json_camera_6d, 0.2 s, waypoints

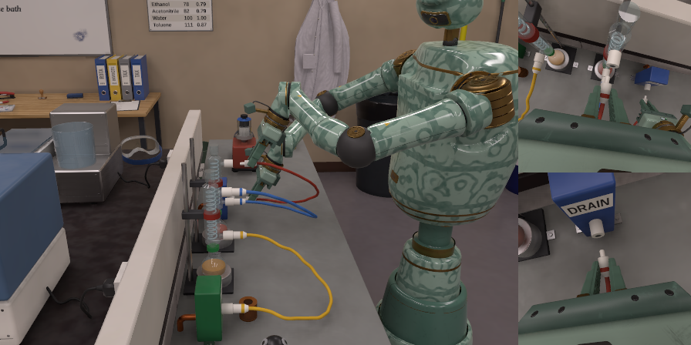R -25 83 1575, -49 81 31, -4 -38 93, 16. L -20 -32 1322, -49 82 29, -4 -35 93, 16. Base. Camera 711, 0 -93 -36
{"right": {"position": [-0.025, 0.083, 1.575], "rotation": [-0.869, -0.443, -0.219, -0.041, -0.377, 0.925], "gripper": 0.016}, "left": {"position": [-0.020, -0.032, 1.322], "rotation": [-0.870, -0.445, -0.210, -0.045, -0.355, 0.934], "gripper": 0.016}, "base": [0.000, 0.000, 0.000]}

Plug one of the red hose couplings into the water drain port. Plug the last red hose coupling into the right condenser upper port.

{"right": {"position": [-0.025, 0.083, 1.575], "rotation": [-0.870, -0.442, -0.219, -0.041, -0.378, 0.925], "gripper": 0.000}, "left": {"position": [-0.026, -0.032, 1.324], "rotation": [-0.871, -0.447, -0.203, -0.036, -0.355, 0.934], "gripper": 0.000}, "base": [0.000, 0.000, 0.000]}
